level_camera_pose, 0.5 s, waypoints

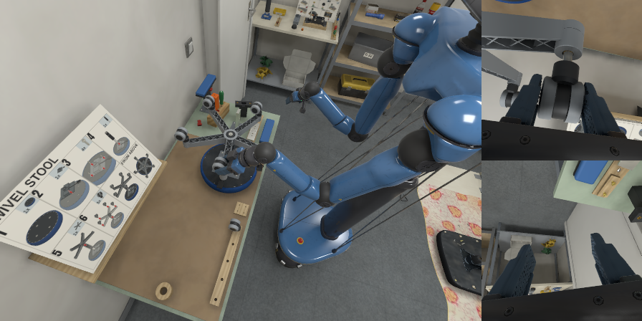R 378 866 1051, -11 82 56, -98 0 -20, 72. L -27 765 501, -69 70 19, -25 1 -97, 50. Base. Camera 1129, 6 82 57, 100 -7 0
R594717513489582556402500480072 L493691375431570519475501403050 B500500500

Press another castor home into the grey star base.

L493695375431570518475501403040
